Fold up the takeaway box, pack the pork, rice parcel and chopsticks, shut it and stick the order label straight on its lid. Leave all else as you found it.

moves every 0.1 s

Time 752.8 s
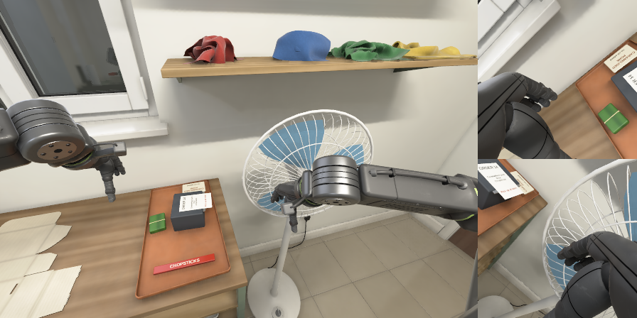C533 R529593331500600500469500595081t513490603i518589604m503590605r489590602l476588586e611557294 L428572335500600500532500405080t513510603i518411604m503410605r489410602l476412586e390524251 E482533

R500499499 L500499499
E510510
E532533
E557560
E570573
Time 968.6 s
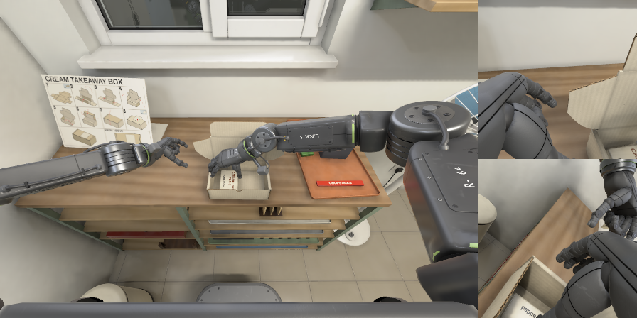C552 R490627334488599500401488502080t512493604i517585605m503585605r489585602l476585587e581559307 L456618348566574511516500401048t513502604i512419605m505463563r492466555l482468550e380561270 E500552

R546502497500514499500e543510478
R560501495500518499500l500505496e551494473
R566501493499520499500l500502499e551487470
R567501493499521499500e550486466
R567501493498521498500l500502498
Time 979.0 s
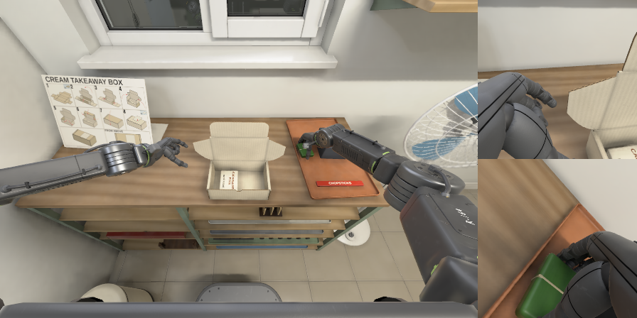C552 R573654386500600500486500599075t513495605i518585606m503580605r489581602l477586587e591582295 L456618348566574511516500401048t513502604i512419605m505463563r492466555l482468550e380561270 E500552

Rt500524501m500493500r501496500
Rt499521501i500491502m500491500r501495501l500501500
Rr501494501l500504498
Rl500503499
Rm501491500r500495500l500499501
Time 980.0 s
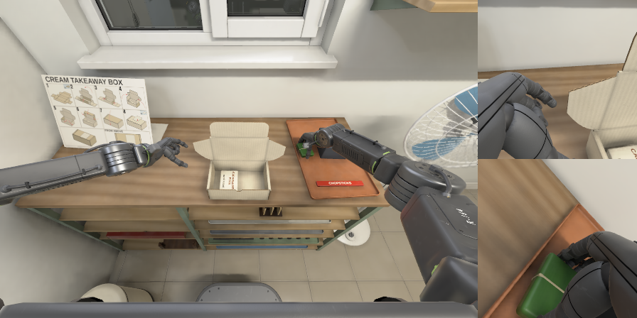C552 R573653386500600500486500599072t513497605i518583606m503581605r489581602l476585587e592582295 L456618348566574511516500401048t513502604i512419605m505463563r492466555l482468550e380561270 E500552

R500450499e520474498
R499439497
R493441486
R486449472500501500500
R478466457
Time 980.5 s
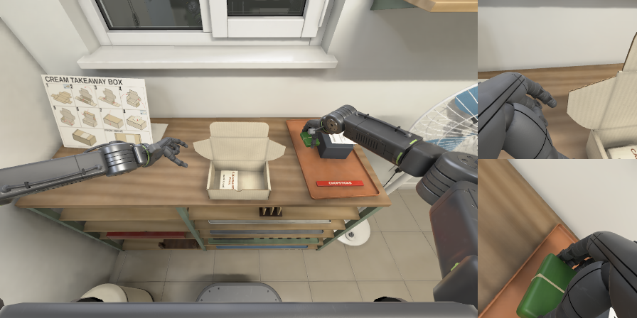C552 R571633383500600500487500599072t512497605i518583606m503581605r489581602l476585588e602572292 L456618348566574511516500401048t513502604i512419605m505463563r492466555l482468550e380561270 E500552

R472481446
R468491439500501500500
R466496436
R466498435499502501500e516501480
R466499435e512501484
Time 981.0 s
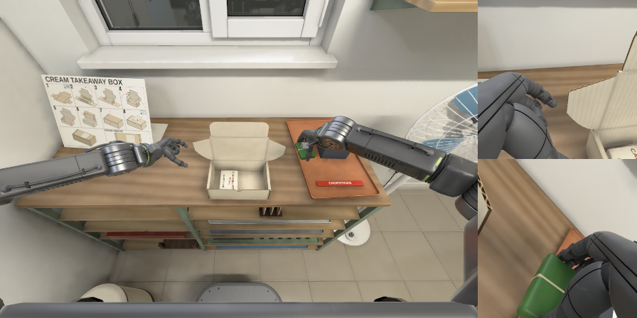C552 R559628361501600501488499599072t512497605i518583606m503581605r489581602l476585588e612570282 L456618348566574511516500401048t513502604i512419605m505463563r492466555l482468550e380561270 E500552

R464499436499502501500t500521501i499493502r501494501e508503488
R461499439499502500500e502506495
R453499448499503500500
R445499459499504500500
R438498478499505501500e464515535
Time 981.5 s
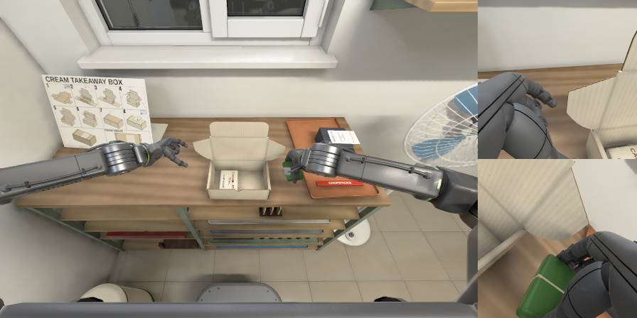C552 R543628339501600501492499600072t512497605i518583606m503580605r489581602l476585588e611573281 L456618348566574511516500401048t513502604i512419605m505463563r492466555l482468550e380561270 E500552

R433498494499506501500e451504548
R432497509500506501500e441491555
R434499517500506500500e437481554
R446507517e441480544
R460516513501504500500e451483532
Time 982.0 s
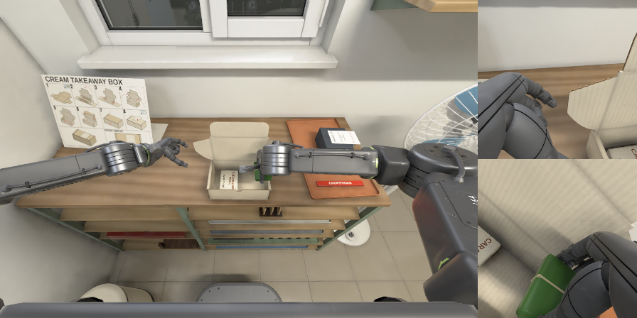C552 R517629341500600499500501600072t512497605i518583606m503580605r489581602l476585588e591571300 L456618348566574511516500401048t513502604i512419605m505463563r492466555l482468550e380561270 E500552

R477515508e470490518
R490509503e484494509
Re494498503
R500501499500500500500
hold
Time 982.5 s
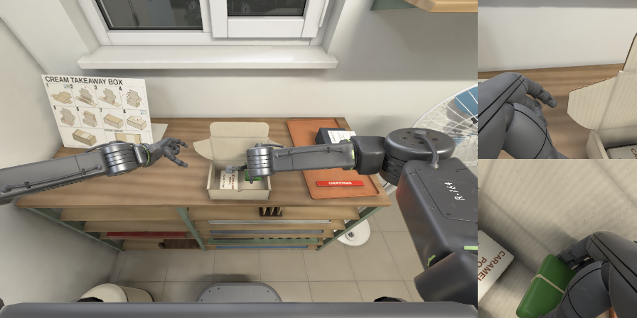C552 R511633343500600500502500600072t512497605i518583606m503580605r489581602l476585588e583569305 L456618348566574511516500401048t513502604i512419605m505463563r492466555l482468550e380561270 E500552

hold
R499515500e493500503
R498531500e489506503
R498544500e485515502
R499548500e486522499
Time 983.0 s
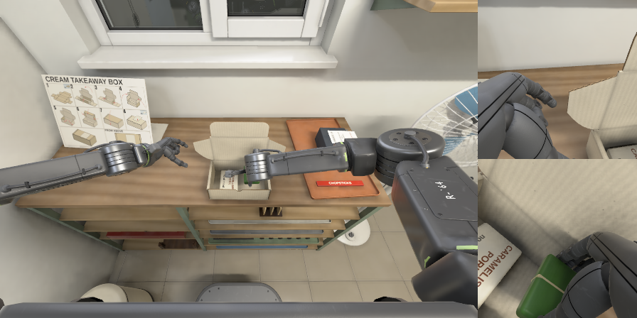C552 R510641343500600500502500600072t512497605i518583606m503580605r489581602l476585588e580570305 L456618348566574511516500401048t513502604i512419605m505463563r492466555l482468550e380561270 E500552

R500542499e489522497
R501533498e491518497
R501520498
R501510499
hold
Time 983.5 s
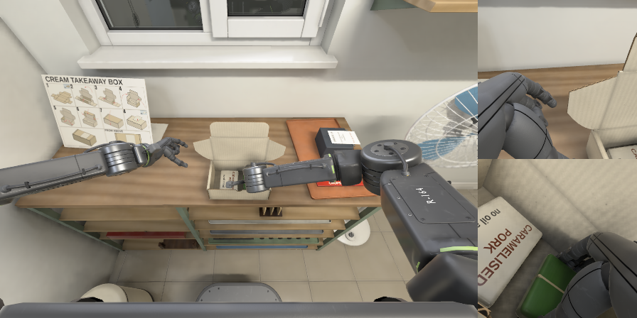C552 R510653343500600500502500600072t512497605i518583606m503580605r489581602l476585588e577577304 L456618348566574511516500401048t513502604i512419605m505463563r492466555l482468550e380561270 E500552

hold
hold
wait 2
R501500499
hold
hold
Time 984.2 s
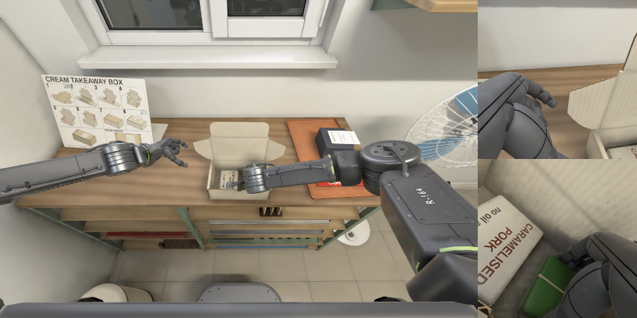C552 R510654344500600500502500600072t512497605i518583606m503580605r489581602l476585588e577577304 L456618348566574511516500401048t513502604i512419605m505463563r492466555l482468550e380561270 E500552

Rt500511501i500496501m500496500r500498500
Rt499500500i500501500m500499500r499500500
R501500499t500499500m500501500r500501500l500501500
Rt500499500i500502499m500502500r500502500l500502499
Rt500499500i500502499m500503500r501503500l500502499
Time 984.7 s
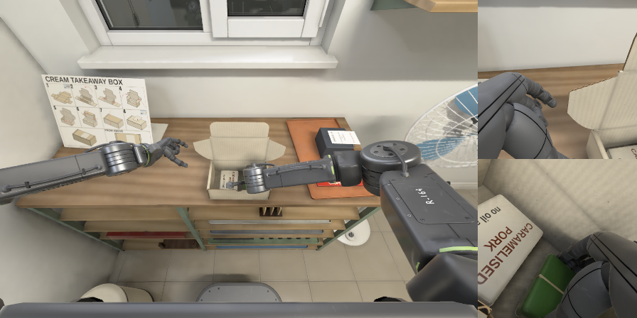C552 R510654343500600500502500600076t512494604i517584606m503582605r489582602l476585587e577577304 L456618348566574511516500401048t513502604i512419605m505463563r492466555l482468550e380561270 E500552

Rt500498500i500503499m500503500r500503500l500503498
Rt500497500i500506498m500504500r500503500l500503498
Ri500506497l500501500
Rm500503500r500503500l499500500
Rt500499500i500502499m500503500r500504500l499500500
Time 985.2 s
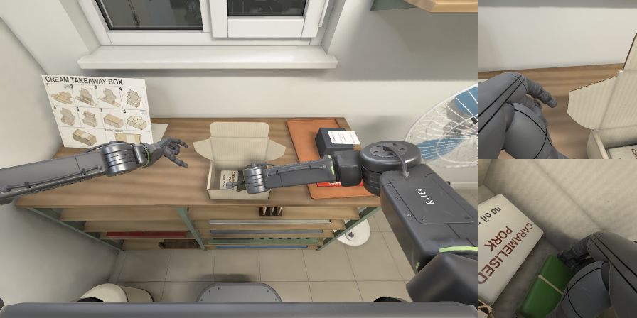C552 R510654343500600500502500600081t512491604i517587605m503587606r489587602l476587586e577577304 L456618348566574511516500401048t513502604i512419605m505463563r492466555l482468550e380561270 E500552

Ri500501500l500501500
hold
Rt500499500
hold
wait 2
R501492499
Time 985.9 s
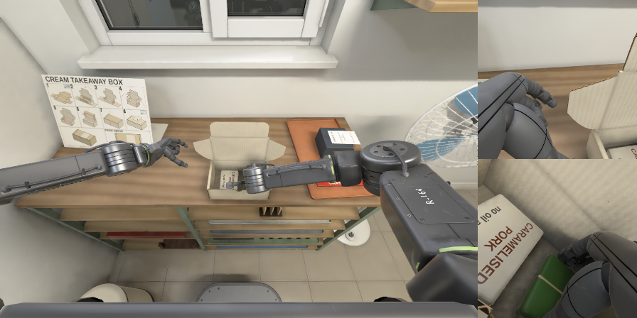C552 R510654343500600500502500600081t512489603i517589604m503589606r489590602l476586587e577577304 L456618348566574511516500401048t513502604i512419605m505463563r492466555l482468550e380561270 E500552

R501478499
R501462500
R501448499e510472505
R501442493e509460507
R500442481e507450508
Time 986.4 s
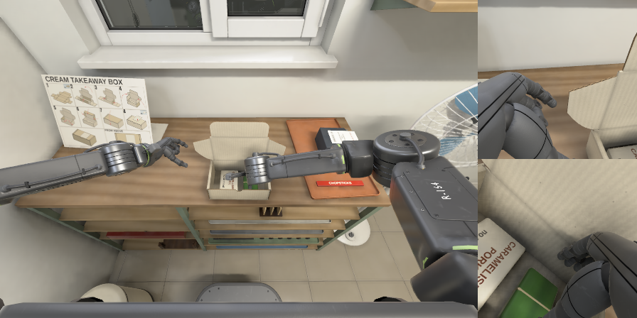C552 R511640343500600500502500600081t512490603i517589604m503589606r489590602l476586587e580569306 L456618348566574511516500401048t513502604i512419605m505463563r492466555l482468550e380561270 E500552

R500453476e502453507
R501471481e499465505
R501486489e500483502
Re500492501
hold
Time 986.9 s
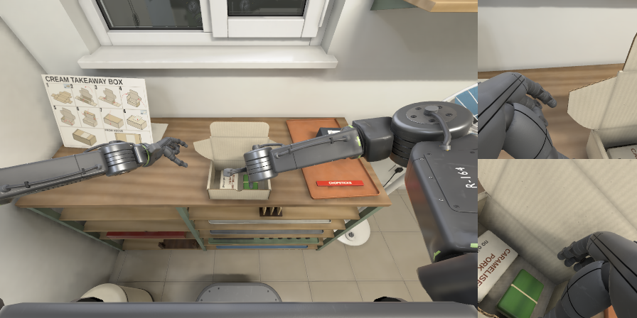C552 R510628337500600500502500600081t512490603i517589604m503589606r489590602l476586587e581557307 L456618348566574511516500401048t513502604i512419605m505463563r492466555l482468550e380561270 E500552

hold
hold
hold
R522500500t500504502i500498501m500498500r500498500l500497501e514487495
R543500500500500499500t500510501i500493501m500492500r500492500l500493503e531483487
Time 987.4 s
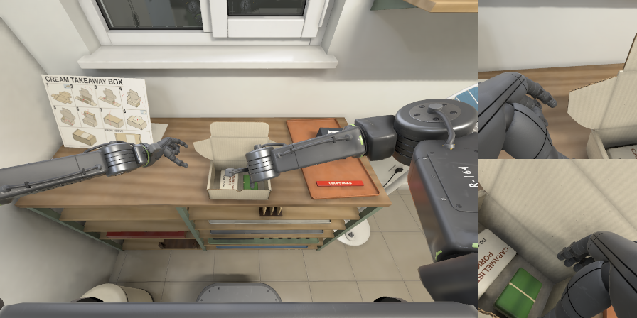C552 R513628337500600500502500600081t512492604i517587605m503588606r489588602l477583588e582556307 L456618348566574511516500401048t513502604i512419605m505463563r492466555l482468550e380561270 E500552

R560501500t500512501i500489501m500489500r500489500l500489504e546484478
R567501500t500512500i500490500m500489500r500489500l500489503e555493469
R569501500500499499500t500511500m500489500r500489500l500495501e555497464
R569502500t500505500i500493499m500494500r500491500l500499499e553497460
R568502500t500505500i500497500m500495500r500495500l499502499e550497458
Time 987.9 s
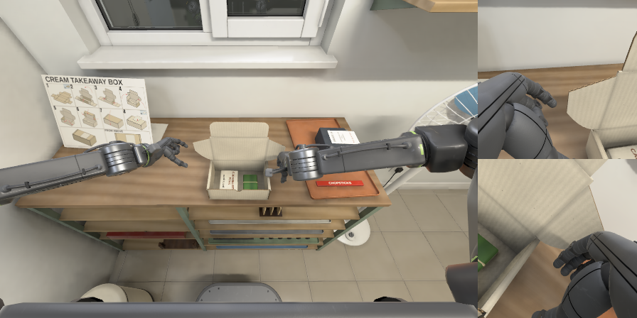C552 R539629338501600500501500600052t512508605i517573605m503572606r489571602l478569593e602552295 L456618348566574511516500401048t513502604i512419605m505463563r492466555l482468550e380561270 E500552

R568502501500500499500i500496500m500496500r500497500l499502498e543496456
R568502501500500498500t500502500i501500500m500499500e540499455
R568503502t501509499i500495499m500498499e536502454
R568503503500499498500t501500500i500501500m500499500e532506452
R569504504500499498500t500498500i500498500m500499500e527507455
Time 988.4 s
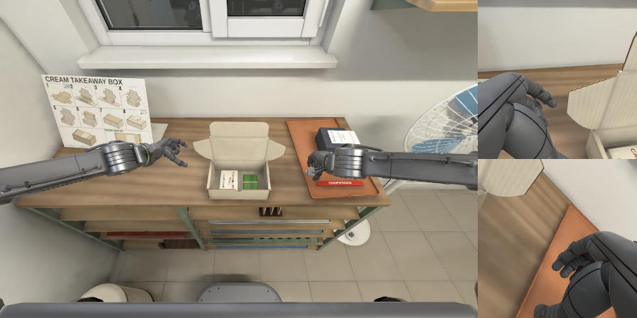C552 R566630339503600500500500600044t513513604i517570605m503569605r489569602l477571591e618551277 L456618348566574511516500401048t513502604i512419605m505463563r492466555l482468550e380561270 E500552

R569504505500499497500
R568505506500499497500
R567506506
R564510506500499498500
R550522504
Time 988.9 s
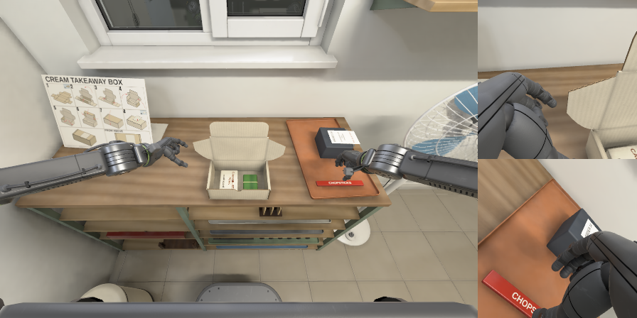C552 R592633342506600500499500600046t513510604i518568605m503569605r489569602l477571591e625553263 L456618348566574511516500401048t513502604i512419605m505463563r492466555l482468550e380561270 E500552

R534531502501500498500
R518528500
hold
R502506499500500499500
hold
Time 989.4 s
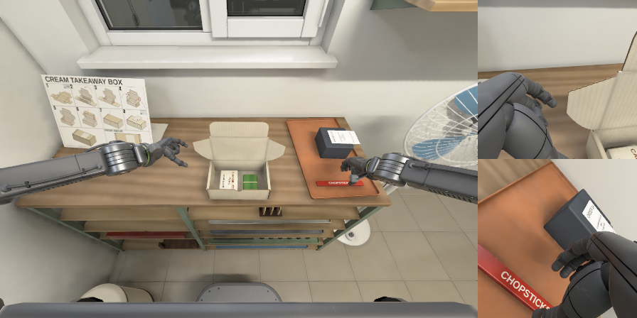C552 R599641343507600500499500600046t513510604i518568605m503569605r489569602l477571591e625556263 L456618348566574511516500401048t513502604i512419605m505463563r492466555l482468550e380561270 E500552

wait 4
R499499499
R498499500
hold
hold
R500499499
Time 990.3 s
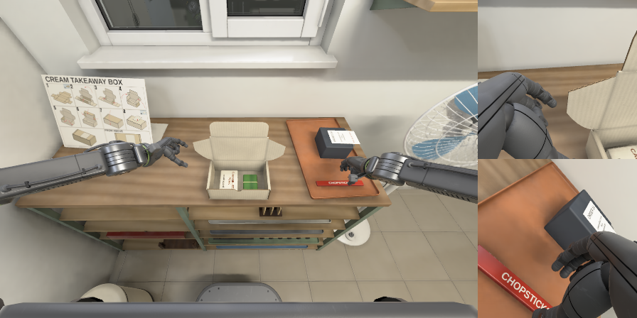C552 R598641343507600500499500600046t513510604i518568605m503569605r489569602l477571591e625556264 L456618348566574511516500401048t513502604i512419605m505463563r492466555l482468550e380561270 E500552

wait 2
R499511499
R497522500
R497529500
R498529500
R499526500
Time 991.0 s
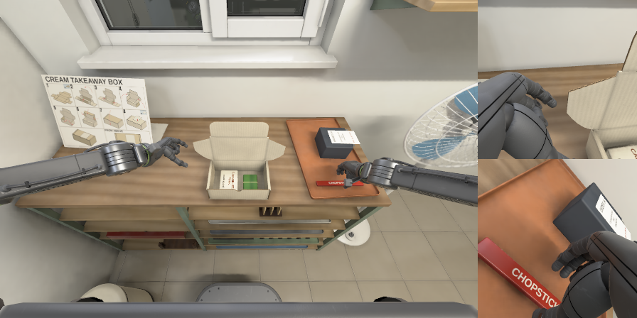C552 R598648343508600500499500600046t513510604i518568605m503569605r489569602l477571591e623559267 L456618348566574511516500401048t513502604i512419605m505463563r492466555l482468550e380561270 E500552

R499522499
R499515499
R499508499
hold
hold
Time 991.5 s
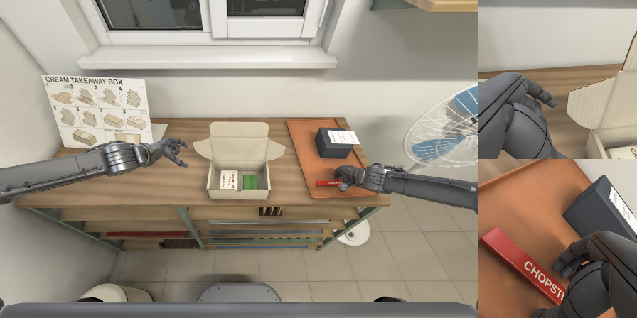C552 R598654343507600500499500600046t513510604i517568605m503569605r489569602l477571591e622562269 L456618348566574511516500401048t513502604i512419605m505463563r492466555l482468550e380561270 E500552

hold
Rt500503500i500497500m500497500r500497500l500496500
Rt500505500i500495500m500495500r500495500l500493500
Rm500495500r500495500
Rt500505500m500495500r500495500l500494500
Rt500505500m500495500r500495500l500494500
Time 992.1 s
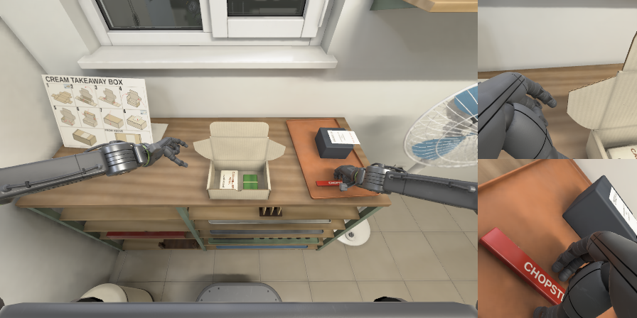C552 R598654344507600501499500600041t513512605i517567605m503563605r489564602l477563591e622562269 L456618348566574511516500401048t513502604i512419605m505463563r492466555l482468550e380561271 E500552

Rm500495500r500494500l500494500
Rt500505500i501500500m500495500r500494500l500495500
Rt500506500m500495500r500494500l500495500
Rm500495500r500494500l500495500
Rt500506500m500495500r500494500l500495500
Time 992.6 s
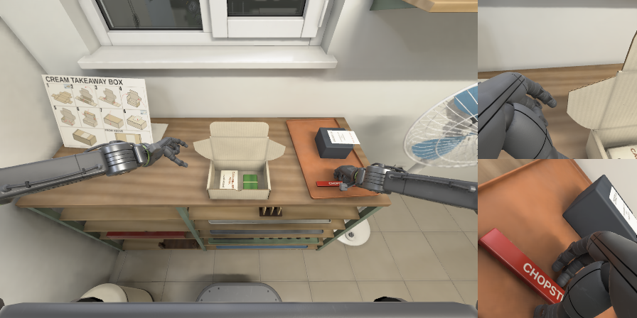C551 R598654344507600500499500600036t513514605i517569605m504555605r489555603l477555591e622562269 L456618348566574511516500401048t513502604i512419605m505463563r492466555l482468550e380561271 E500552

Rt500507500m500495500r500494500l500496500
Rt500508499m500494499r500494500l500496500
Rt500509499i500499500m500494499r500494500l500496500
Rt500510499m500495500r500494500l500496500
Rt501504499m500501500r500499500l500499501
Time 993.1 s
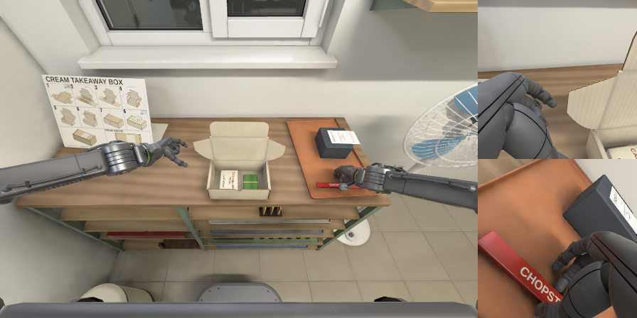C551 R597654344507600500499500600030t512516605i517568605m503548605r489546603l476548591e622562270 L456618348566574511516500401048t513502604i512419605m505463563r492466555l482468550e380561271 E500552

Rt501509498i500497500m500500499r500508499l501507500
Rt501514497i500495500m500499499
Ri500494500m500497499
Rm500493498r500501500
Ri500494500m500492497l500499500
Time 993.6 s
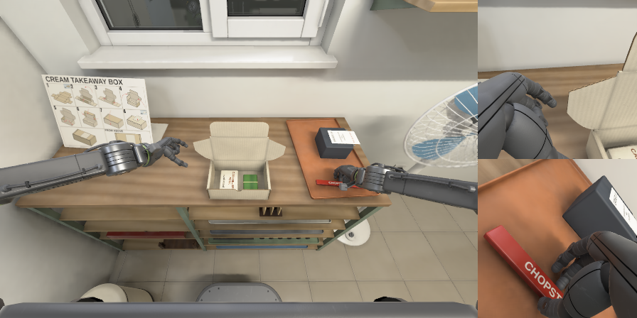C552 R597654344507600501499499600024t513522604i517566605m503551606r489553602l477554591e622562269 L456618348566574511516500401048t513502604i512419605m505463563r492466555l482468550e380561270 E500552

Rm501491497
Rr500499500
hold
Rt499509499m500493497r500499500
R500500497
R500488497
R501472498
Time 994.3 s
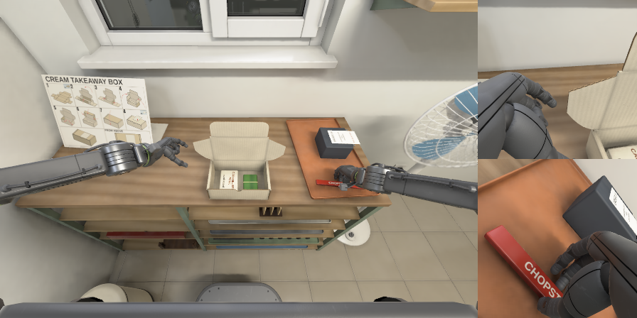C552 R597653343507600500499500600022t513522605i517562605m503551606r489552602l477554591e622562269 L456618348566574511516500401048t513502604i512419605m505463563r492466555l482468550e380561270 E500552

R500453499
R498441499
R487440497500499501500t498507498m501492496
R475447494500498501500
R458464491500497500500e500489502
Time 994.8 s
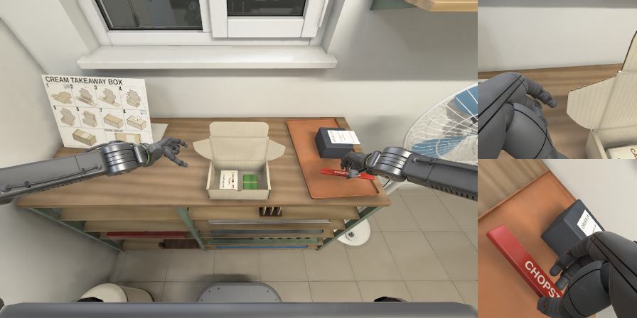C552 R595633343507600501498500600022t513522605i517561605m503551606r489552602l477554591e626555261 L456617348566574511516500401048t513502604i512419605m505463563r492466555l482468550e380561270 E500552

R445480489500496500500
R436491488499496500500
R432496487499495500500
R431498487500495500500
R431499487500495500500e479503540
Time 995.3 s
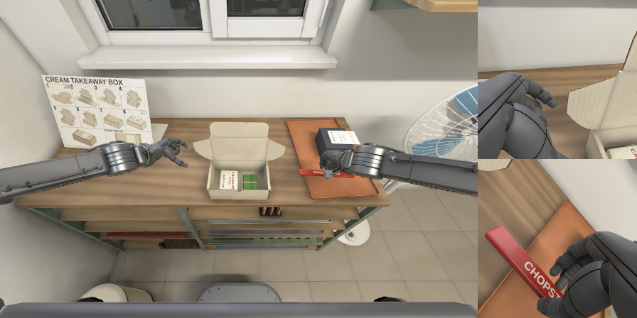C552 R571629339508600500493500600022t513521605i517561605m504550606r489552602l477554591e622554270 L456618348566574511516500401048t513502604i512419605m505463563r492466555l482468550e380561270 E500552

R431499489500495501500e474504543
R430499491500494501500e468502547
R430498495500492501500
R430499499500491501500
R430498503500490500500
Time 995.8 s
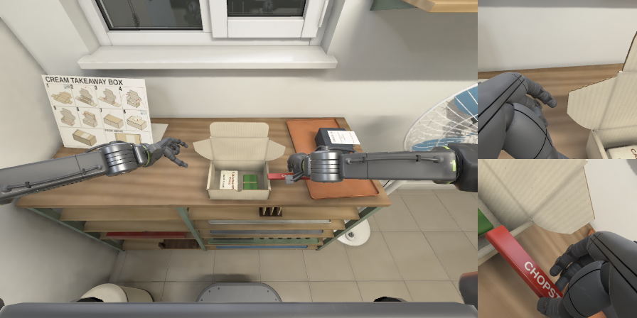C552 R543629336507600501484500599022t513521605i517561605m504550606r489552602l477554591e610555287 L456618348566574511516500401048t513502604i512419605m505463563r492466555l482468550e380561270 E500552

R430498507500489500500e452503543
R431498510500489500500e448503540
R431498511500488501500e446501536
R432498512500488501500
R434500512501488501500
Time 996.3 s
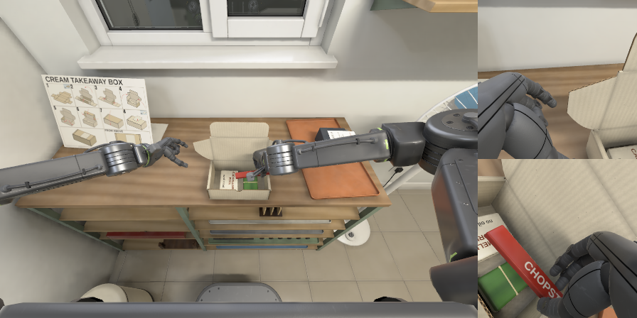C552 R516628340507600501469501595022t513521605i517561605m504550606r489552602l477554591e590556303 L456618348566574511516500401048t513502604i512419605m505463563r492466555l482468550e380561270 E500552

R445509510501490501500
R460517508501493501500
R477517504
hold
hold
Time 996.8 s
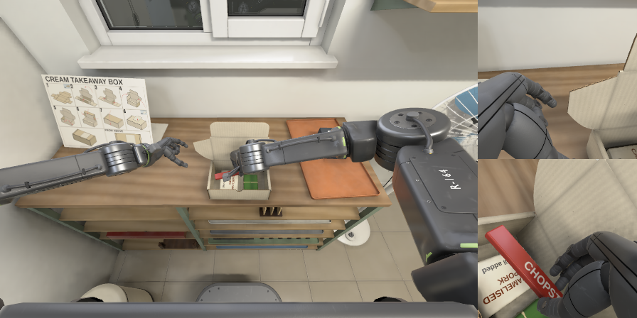C552 R500633343507600502460500592022t513521605i517561605m504550606r489552602l477554591e577561308 L456618348566574511516500401048t513502604i512419605m505463563r492466555l482468550e380561270 E500552

hold
Rt497508498m500492497
hold
hold
hold
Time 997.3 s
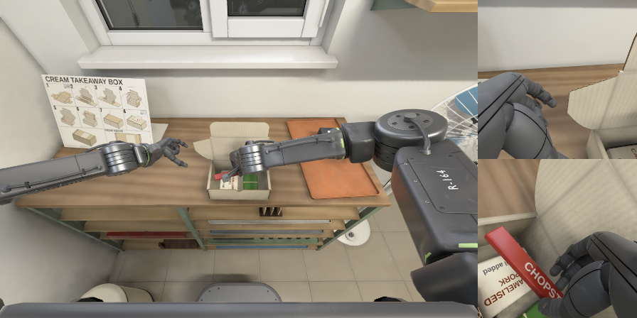C552 R500633343506600503460500592022t512522605i517561605m503551606r489552602l477554591e577561308 L456618348566574511516500401048t513502604i512419605m505463563r492466555l482468550e380561270 E500552

hold
R502500499
hold
Rt498507498m501491496
hold
hold
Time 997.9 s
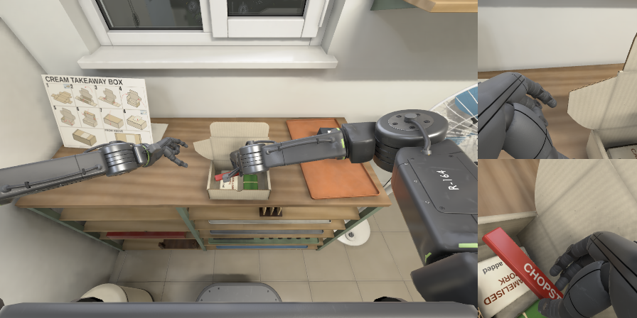C552 R500633343506600503460500592022t512521604i517561605m504550606r489552602l477554591e577562308 L456618348566574511516500401048t513502604i512419605m505463563r492466555l482468550e380561270 E500552

R499510503500494500500e497500501
R498521506500489500500
R498532505500489500500
R499537503
R500535500
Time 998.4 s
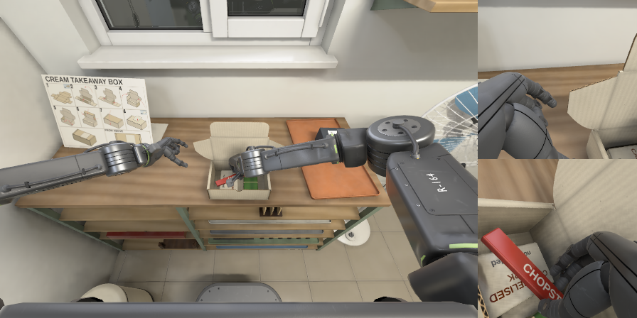C552 R499643345506600503451501587022t512521604i517561605m504550606r489552602l477554591e575565308 L456618348566574511516500401048t513502604i512419605m505463563r492466555l482468550e380561270 E500552

R501528499
R501517499
hold
R501503499
Rt500509498
